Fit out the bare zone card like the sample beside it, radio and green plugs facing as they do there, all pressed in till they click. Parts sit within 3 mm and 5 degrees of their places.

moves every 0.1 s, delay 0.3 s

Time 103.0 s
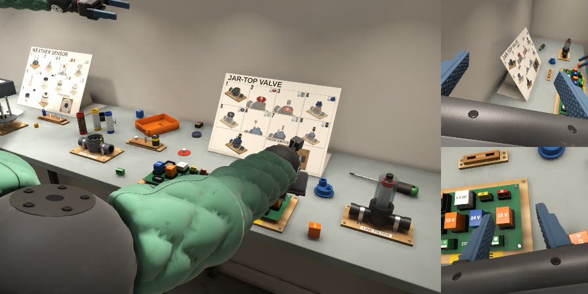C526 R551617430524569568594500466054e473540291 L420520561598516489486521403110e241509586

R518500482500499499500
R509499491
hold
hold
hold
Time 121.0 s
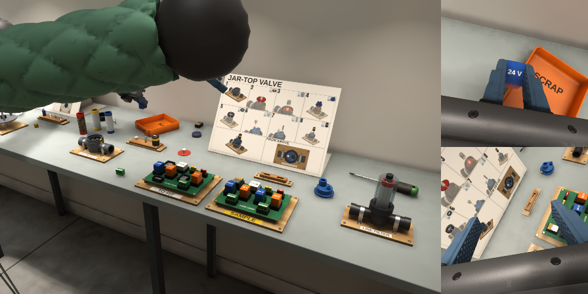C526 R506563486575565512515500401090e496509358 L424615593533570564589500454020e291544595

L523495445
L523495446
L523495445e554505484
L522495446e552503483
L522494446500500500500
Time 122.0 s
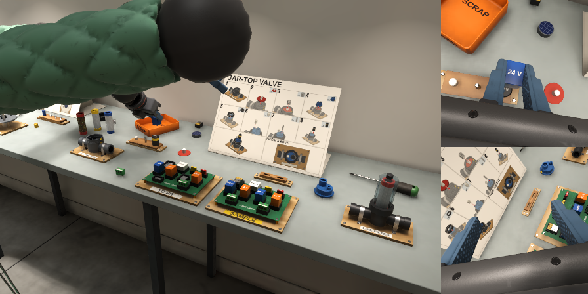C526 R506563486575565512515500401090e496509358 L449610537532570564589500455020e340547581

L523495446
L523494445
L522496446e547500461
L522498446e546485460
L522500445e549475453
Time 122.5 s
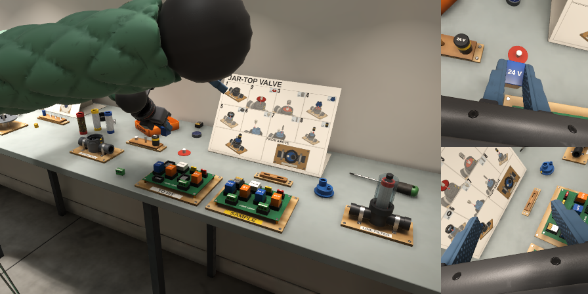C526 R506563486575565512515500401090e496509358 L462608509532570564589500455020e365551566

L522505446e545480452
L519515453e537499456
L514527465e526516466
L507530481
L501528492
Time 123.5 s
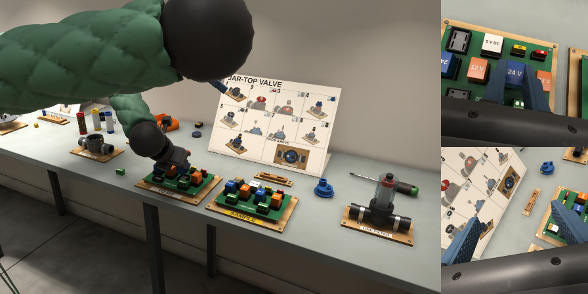C526 R506563486575565512515500401090e496509359 L477623474533570564589500455020e391550539

hold
hold
hold
hold
L498497500
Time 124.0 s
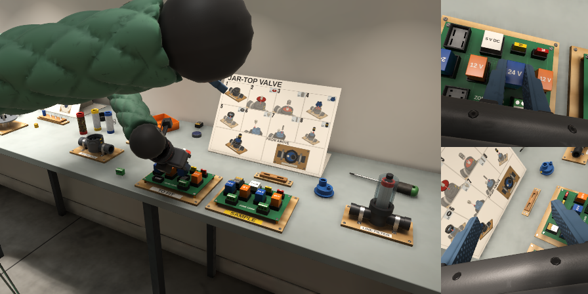C526 R506563486575565512515500401090e496509359 L477623474532570564589500455020e391550538

hold
L498498501
hold
hold
L499501501
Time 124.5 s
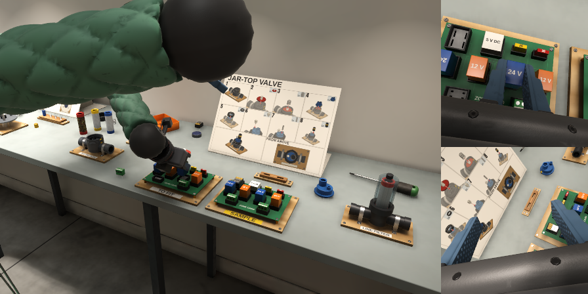C526 R506563486575565512515500401090e496509359 L477623474532570564589500455020e391550539

L499504502
L499507502
L499508501
L499510501
L499511501
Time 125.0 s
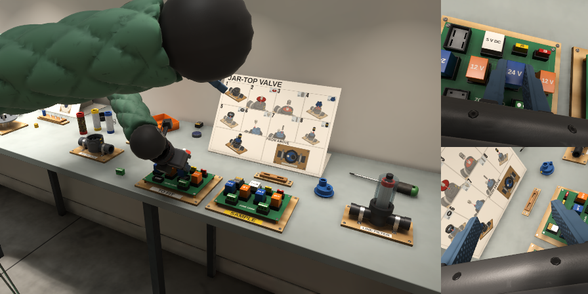C526 R506563486575565512515500401090e496509359 L477625475532570564589500455020e390551539

L499513502
L500516503
L500515504
L500512503
L499506502
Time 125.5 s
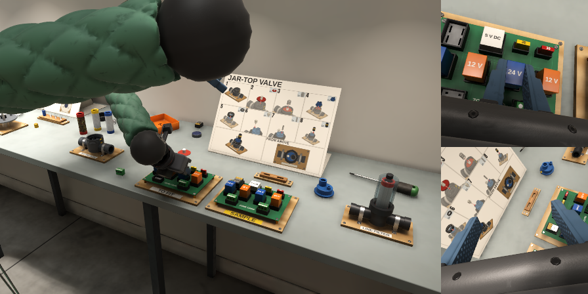C526 R505563486575564512515500401090e496509359 L478628475533569565589500455020e391553538

L498499500
L498498500
L498498500500500500500
hold
hold
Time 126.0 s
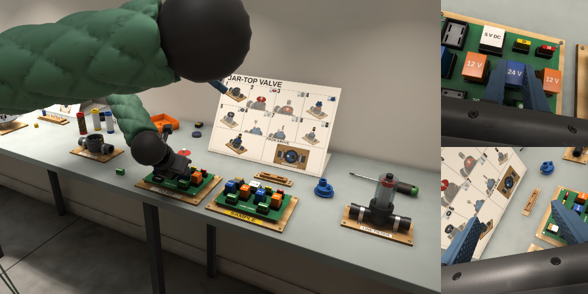C526 R506564486575565512515500401090e496509359 L478628475532569564589500455020e390553538

L498498500500500500510
L498498500500500500508
hold
hold
hold
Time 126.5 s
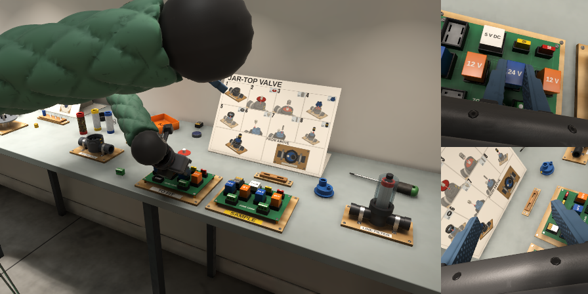C526 R506563486575565512515500401090e496509359 L478628475532569564589500455022e390553538

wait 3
L498498499
hold
L499499499
hold
hold
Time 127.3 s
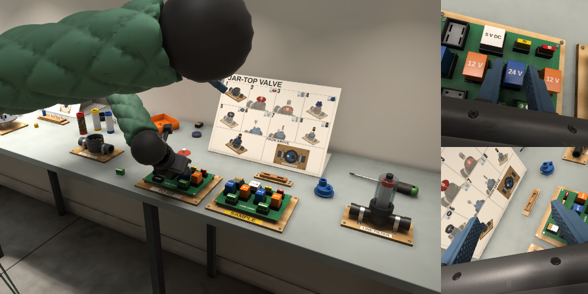C526 R506563486575565512515500401090e496509359 L477628475532569564589500455028e390553538

L498485500
L496471501500500500523
L484464505
L469467509e490470516
Re501502502 L456477513500499499500e489451516
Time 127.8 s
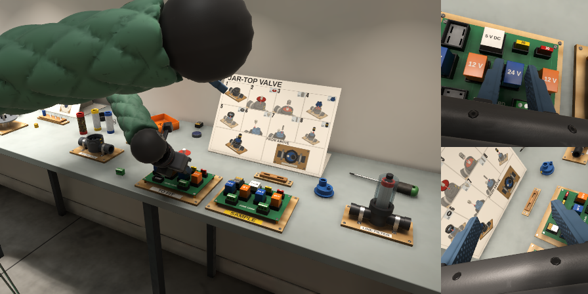C526 R506563486575565512515500401090e496509359 L477623475532570564589500455028e390550539

L449489515e487452516
L444501516500498500500e483471519
L445505516500498501500e484474516
L444508517500498501500e484480515
L445507517
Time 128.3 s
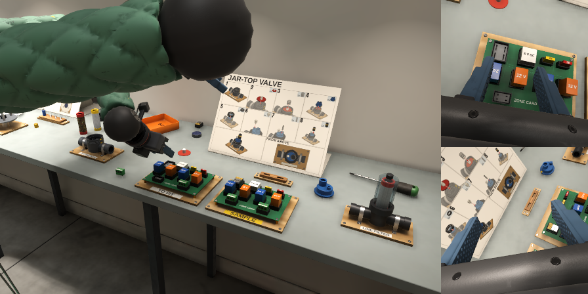C526 R506563486575565512515500401090e496508359 L456614481532569565590499456051e383531549

L447509515500498501500
L451508514
L462505511
L473504508500499500500
L486501503
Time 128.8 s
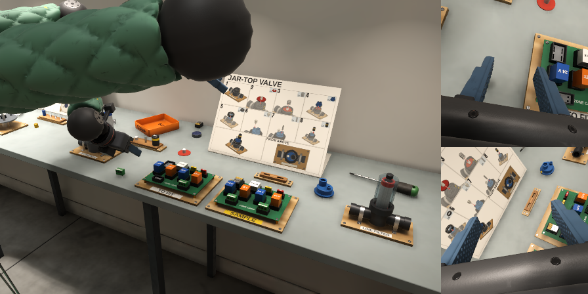C526 R506563486575565512515500401090e496509359 L430618489530569566591500458051e373526558

L494500501
hold
hold
L499520500500496500500
L500539500500493500500
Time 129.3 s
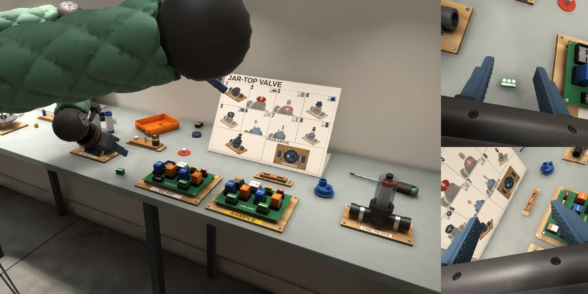C526 R506563486575565512515500401090e496509358 L423620491530569566591500459051e370526561

L500541500
L500527500500498500500
L498512500
L498503499
hold
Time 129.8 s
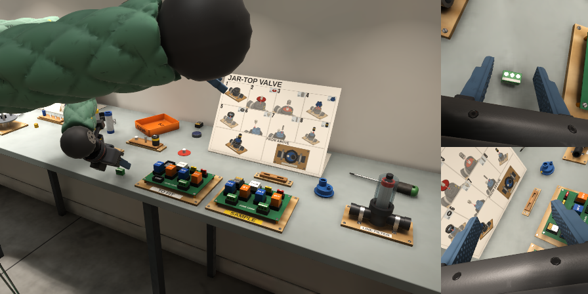C526 R506563486575565512515500401090e496509359 L424634491525569568594500465051e373538559

hold
L499499500500500500460
L499499500500500500460
L499499500500500500460
L499498500500500500465
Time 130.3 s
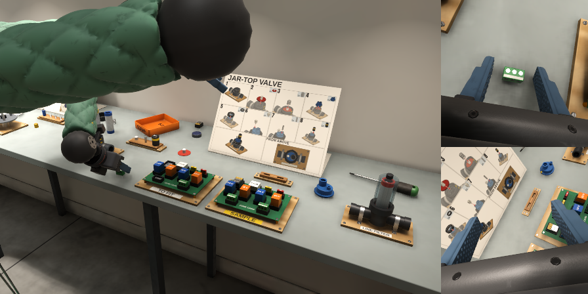C526 R506563486575565512515500401090e496509359 L424635491525569568594500465051e374539559

hold
hold
L499497500
L502486498e501490499
L508475495500501500500
L523471487500503500500
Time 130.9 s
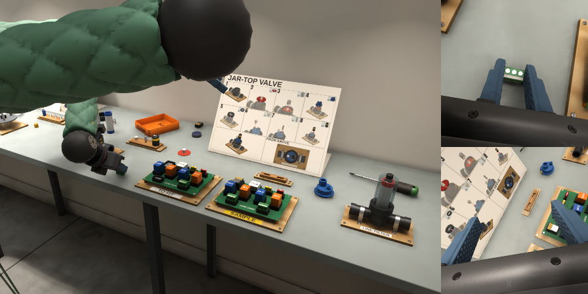C526 R506563486575565512515500401090e496509359 L424635491525569568594501465024e374539559

L538475480500504500500
L549481475500504500500
L551486474500505499500
L550490475500505499500
L543494478500505499500
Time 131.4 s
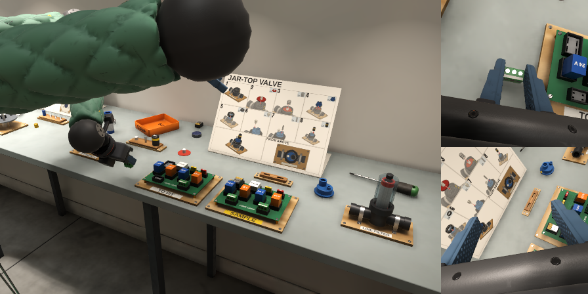C526 R506563486575565512515500401090e496509358 L438624484527569567592501461024e380531552

L530502485e516504480
L516509491
L505508497
hold
hold
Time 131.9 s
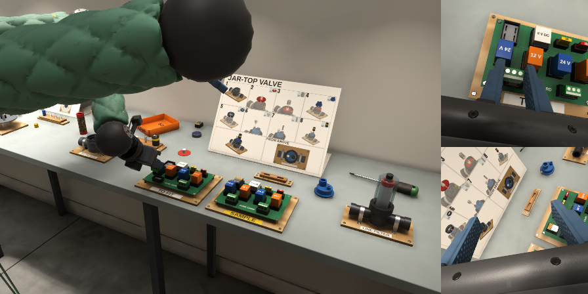C526 R506563486575565512515500401090e496508359 L458623474532569565590501456024e389531541

L498499500499501500500
hold
L498499500500500500500
hold
hold
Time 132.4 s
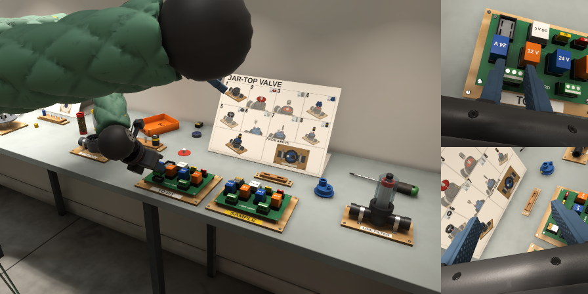C526 R506563486575565512515500401090e496509359 L458624474532570564589500455024e389532541

L499501500
L499504500500500499500
L499507500
L499509501
L499511501
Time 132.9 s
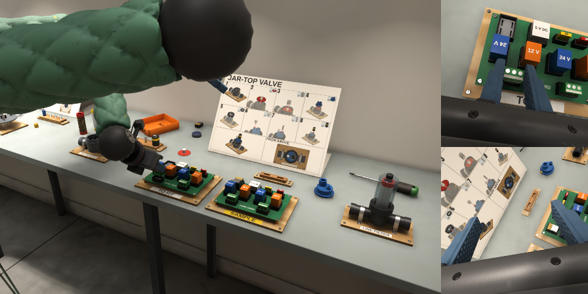C526 R506563486575565512515500401090e496509359 L458625474532569564589500455024e390533540

L500513502499500500500
L500514503
L501516503
hold
L500511503
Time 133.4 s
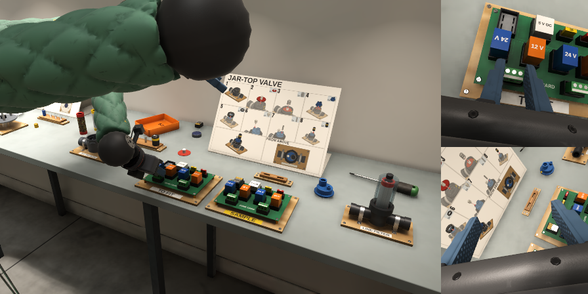C526 R505563486575564512515500401090e496509359 L458629474533569565589500455024e390535540

L500506502
L499500500
L499499500
hold
L499499500500500500500
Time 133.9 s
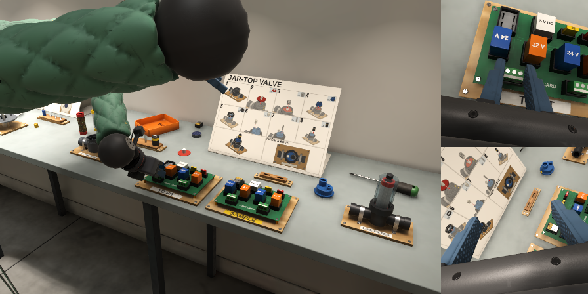C526 R506564486575565512515500401090e496509359 L458629474533569565590500455024e390536540

hold
hold
L499499500500500500510
L499499500500500500508
hold
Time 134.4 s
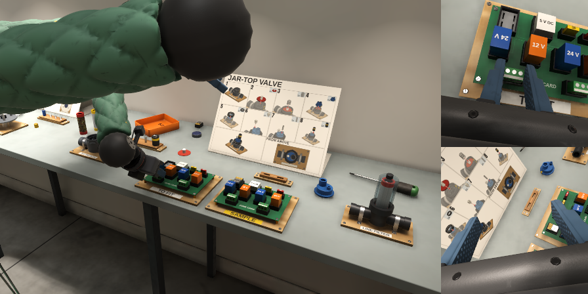C526 R506563486575565512515500401090e496509359 L458629474532569565590500456024e390536540

L498498500
hold
hold
hold
hold
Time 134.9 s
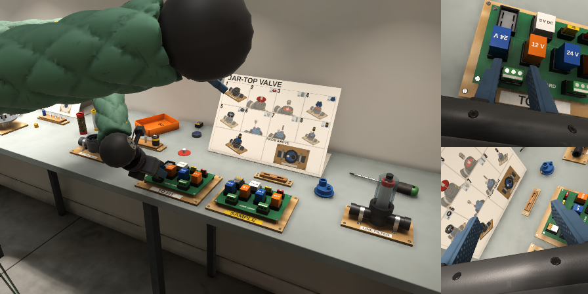C526 R506563486575565512515500401090e496509359 L458629474532569565590500456032e390535540

L499485500
L499472503500500499517
L502464517
L505466533
L508475547501499500500e479479523
L510486552
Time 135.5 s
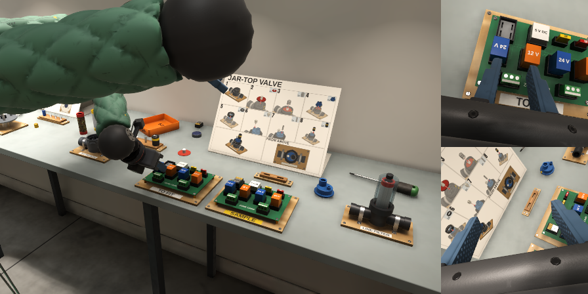C526 R506563486575565512515500401090e496508359 L458621476532569565590500456049e388530543

L511493556
L511497557501500499500
L510499556
L510501555501499499500
L510502557e482503517
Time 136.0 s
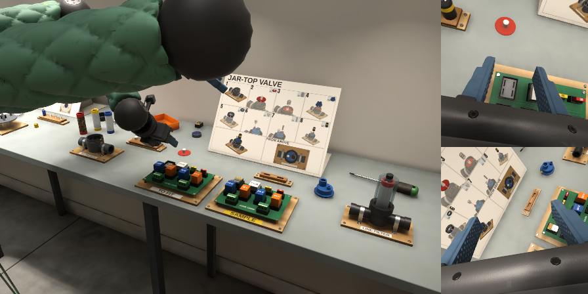C526 R506563486575565512515500401090e496509359 L464614503532568566590500456049e375522556

L510503555501499499500e484501514
L510502555e485504513
L510503556501500500500
L510501555501500500500
L510502556501499499500
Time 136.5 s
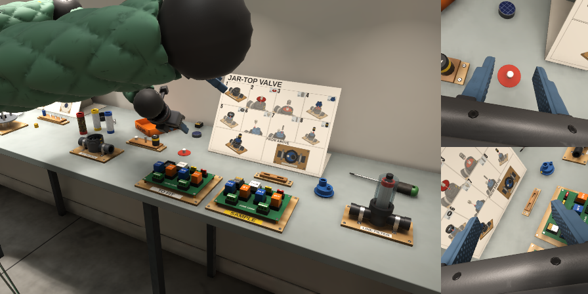C526 R506563486575565512515500401090e496509358 L470616532532567567591500458049e364521565

L510502555501499499500
L510502556e492509507
L510501555501500499500e494507505
L510501556
L510502553501500499500
